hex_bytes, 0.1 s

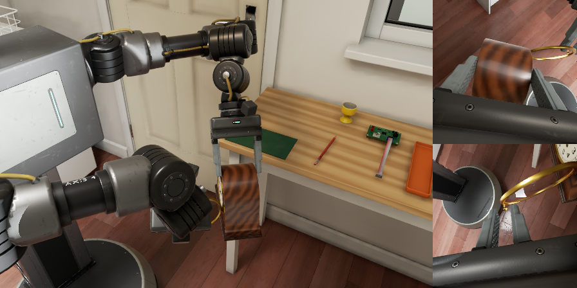R -80 611 492, -12 85 52, 99 8 10, 18. L 50 550 602, 7 80 -59, -99 0 -12, 80. Camera 1496, 0 62 78, 100 0 0

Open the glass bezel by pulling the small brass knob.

8047FF7F0800800800D578008008008008008005DC
